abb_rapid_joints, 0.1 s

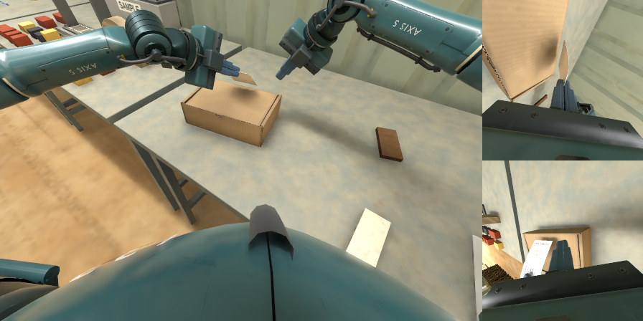R joints 94 25 -85 72 -86 64 -117, 626 -46 996, 34 44 -83, -18 -84 -52, 0. L joints 88 47 -83 105 -109 40 -53, 577 77 1022, 61 -59 -53, 55 -17 82, 0. Torso joints 334. Base. Head 6 51. Camera 105 8 1256, 62 7 -78, 11 -99 0
T_ROB_R: MoveAbsJ [93.7,25.0,-84.7,71.9,-85.5,63.9,-117.4], vmax, fine, tool0;
T_ROB_R: g_MoveTo 0.0;
T_ROB_L: MoveAbsJ [87.9,47.2,-83.2,105.5,-109.0,40.0,-52.8], vmax, fine, tool0;
T_ROB_L: g_MoveTo 0.3;
Set_torso [334.4];
Set_base [0.0,0.0,0.0];
Set_head [6.1,51.1];

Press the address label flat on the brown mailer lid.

T_ROB_R: MoveAbsJ [93.7,24.6,-84.8,71.6,-85.5,64.0,-117.3], vmax, fine, tool0;
T_ROB_L: MoveAbsJ [86.5,47.4,-83.6,105.6,-110.0,39.1,-52.6], vmax, fine, tool0;
T_ROB_L: g_MoveTo 0.9;
Set_base [0.0,-0.1,0.0];
Set_head [6.1,51.0];
